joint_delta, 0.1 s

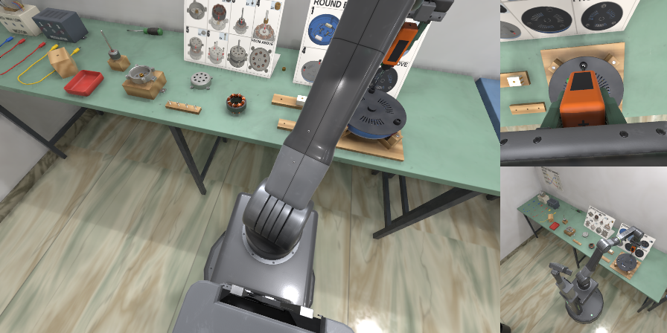R joints 17 42 46 0 92 -17, 625 -242 1080, -1 0 -100, 0 -100 0, 42. Torso joints 406. Base. Camera -104 17 1432, 50 13 -86, 26 -97 0

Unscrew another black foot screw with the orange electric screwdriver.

R500503507501494495490 B500500500
